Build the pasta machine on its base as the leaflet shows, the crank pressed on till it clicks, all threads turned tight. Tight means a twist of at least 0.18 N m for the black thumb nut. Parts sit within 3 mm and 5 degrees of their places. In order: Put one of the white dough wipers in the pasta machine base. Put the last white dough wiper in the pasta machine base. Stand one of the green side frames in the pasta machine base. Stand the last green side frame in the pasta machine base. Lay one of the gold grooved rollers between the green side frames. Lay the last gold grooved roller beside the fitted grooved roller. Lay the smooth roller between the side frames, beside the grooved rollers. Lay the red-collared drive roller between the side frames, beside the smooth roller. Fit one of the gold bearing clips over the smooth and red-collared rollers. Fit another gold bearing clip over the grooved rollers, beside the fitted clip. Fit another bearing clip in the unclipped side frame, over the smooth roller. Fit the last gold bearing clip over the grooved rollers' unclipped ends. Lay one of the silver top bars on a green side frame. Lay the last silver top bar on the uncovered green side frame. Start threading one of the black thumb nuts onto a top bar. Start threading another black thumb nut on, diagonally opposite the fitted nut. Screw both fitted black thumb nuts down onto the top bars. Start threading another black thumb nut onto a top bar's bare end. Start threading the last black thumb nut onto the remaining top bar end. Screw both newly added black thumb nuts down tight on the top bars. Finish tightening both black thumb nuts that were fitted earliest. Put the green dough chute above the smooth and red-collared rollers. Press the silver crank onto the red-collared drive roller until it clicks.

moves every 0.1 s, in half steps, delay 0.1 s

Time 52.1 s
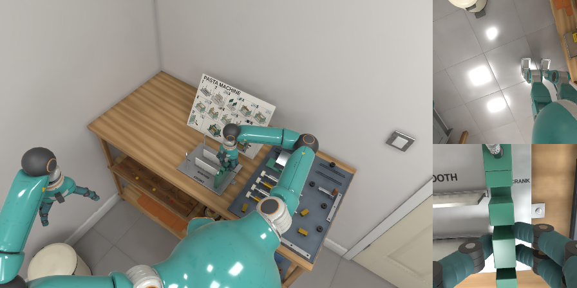C551 R532788450501600499583498444013t500484645i512514646m488514646e603724434 L406710352499600499586501551126t500575645i512426647m488426647e396687288

Rt500498500i500502500m500502500
Rt500497500i500503500m500503500
Rt500497500i500504500m500504500
Rt500495500i500506500m500506500
hold
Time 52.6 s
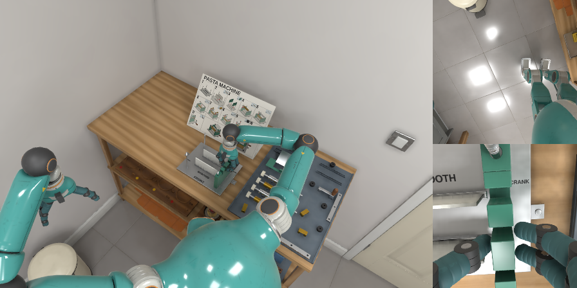C551 R532788450502600499583498444021t500480645i512518646m488518646e603724434 L406710352499600499586501551126t500575645i512426647m488426647e396687288

Rt500498500
hold
R500494500
R500468500
R506440502500504500500
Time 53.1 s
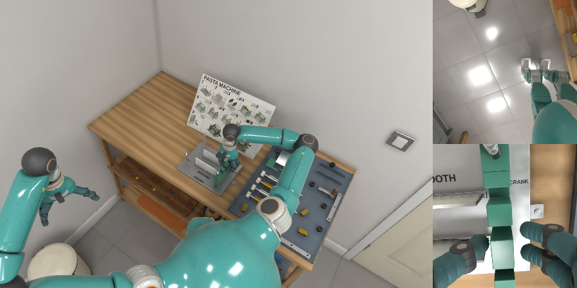C551 R532786450502600499583498444028t500477645i512522646m488522646e604723433 L406710352499600499586501551126t500575645i512426647m488426647e396688288

R538444509500518500500
R576464516500534500500
R602484522500544500500
R611494524500548500500
R611500528500548500500
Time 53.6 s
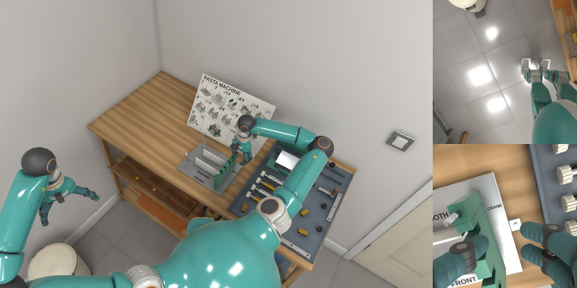C551 R552777454501600498562498421028t500477645i512522646m488522646e618715422 L406710352499600500586501551126t500575645i512426647m488426647e396687288

R607500530502548500500
R607500532502548500500
R607500536500548500500
R605500542500548500500
R603500550500550500500
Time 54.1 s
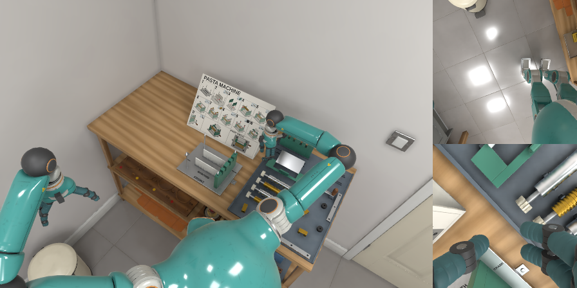C551 R578777462500600499526499403028t500477645i512522646m488522646e627709409 L406710352499600500586501551126t500575645i512426647m488426647e396687288

R597500554500550498500
R595500558502550498500
R593500562502548500500
R591500566502548500500
R589500568500548498500
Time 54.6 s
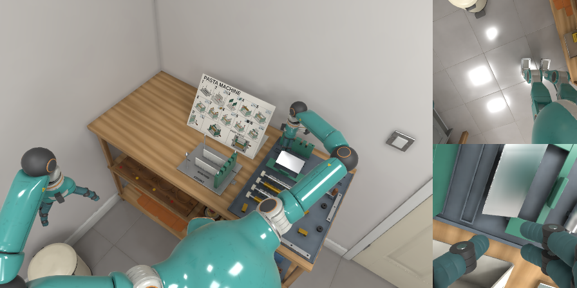C551 R604777478499600499480499402028t500477645i512522646m488522646e628709407 L406710352499600500586501551126t500575645i512426647m488426647e396687288

R585500568502546498500
R577500560502542498500
R563500549502534498500e471522539
R537500529502520500500
hold
